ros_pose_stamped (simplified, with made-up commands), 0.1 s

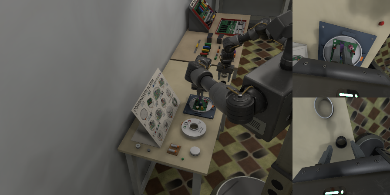R 586 -321 50, 1 0 -100, -91 -42 -1, 58. L 563 -55 55, 4 -6 -100, -86 -52 0, 9. Base. Camera -350 964 1227, 64 -41 -65, -60 -79 -9
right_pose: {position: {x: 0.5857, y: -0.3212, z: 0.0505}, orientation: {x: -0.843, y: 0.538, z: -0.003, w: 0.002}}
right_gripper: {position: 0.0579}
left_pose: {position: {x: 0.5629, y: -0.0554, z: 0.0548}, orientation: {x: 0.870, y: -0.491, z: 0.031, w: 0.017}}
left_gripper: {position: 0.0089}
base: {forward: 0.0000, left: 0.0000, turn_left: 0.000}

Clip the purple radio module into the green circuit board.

left_pose: {position: {x: 0.5623, y: -0.0556, z: 0.0531}, orientation: {x: 0.870, y: -0.491, z: 0.031, w: 0.017}}
left_gripper: {position: 0.0000}
